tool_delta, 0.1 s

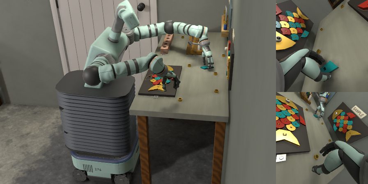R 113 815 1443, 0 100 0, 89 0 46, 44, tips 12 11 105, 18 68 105, 3 68 105. L 368 875 1813, 0 100 0, -37 0 93, 38, tips 13 -14 104, 18 -64 106, 3 -65 106. Base. Camera 897, -3 50 87, 100 6 0

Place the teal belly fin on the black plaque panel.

R500500500500500500501t500500500i500500500m500500500 L500500507500500501500t500500500i500500500m500500500 B500500500
